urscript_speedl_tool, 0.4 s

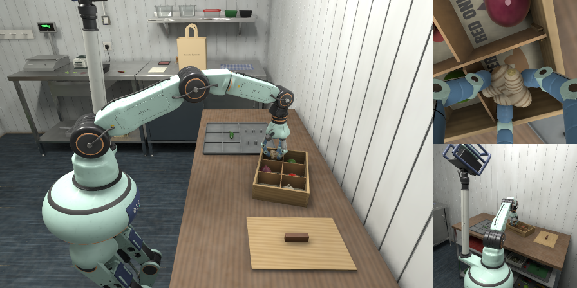R 243 602 986, 0 100 -1, -41 1 91, 34, tips 0 -24 146, 23 13 146, -22 13 146. Base. Camera 673, -1 49 87, 100 1 0

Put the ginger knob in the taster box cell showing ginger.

speedl(in_tool([-0.001, 0.001, 0.050, -0.01, -0.01, 0.00]), a=5)
rq_move(221)
set_thumb([0.000, 0.000, 0.000])
set_index([0.000, 0.000, 0.000])
set_middle([0.000, 0.000, 0.000])
set_base([0.000, 0.000, 0.000])
